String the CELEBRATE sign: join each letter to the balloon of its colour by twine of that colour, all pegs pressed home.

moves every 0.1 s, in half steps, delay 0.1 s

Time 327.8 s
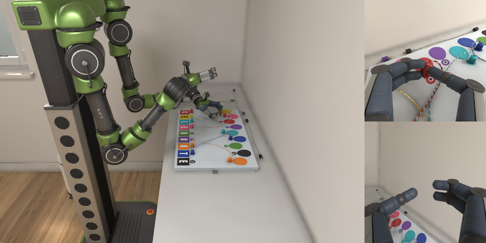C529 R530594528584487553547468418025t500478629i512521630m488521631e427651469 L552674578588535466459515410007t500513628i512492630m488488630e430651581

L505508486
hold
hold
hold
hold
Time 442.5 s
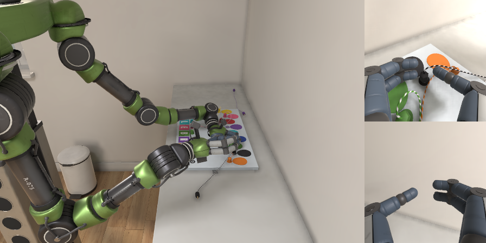C529 R538610420598482509502464407025t500479630i512521631m488521630e408651380 L557675499568543441432506427025t500522630i512479631m488480631e453634510

L488508479509502509500
L497524492
L500532498
L502532500
L504530498
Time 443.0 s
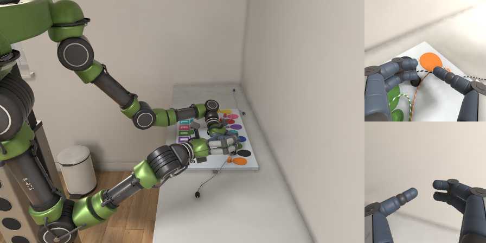C529 R538610420598482509502464407025t500479630i512521631m488521630e408651380 L556676496565550443431508428025t500522630i512479630m488480630e452634509

L504520502
L501518506m500499503
L493516505m500497504
L488516503m500496505
L486516499m500495505
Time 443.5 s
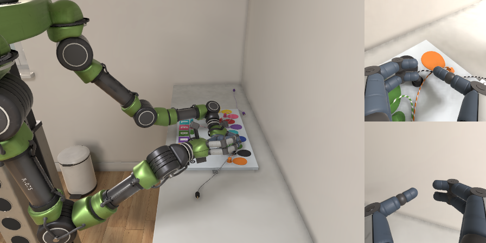C529 R538610419598482509502464407025t500479630i512521631m488521630e408651380 L557677497565550443431508428024t500522630i512479630m488483628e454633509

L488518495m500494505
L494518495m500495505
L498518498
L500518500m500496505
hold
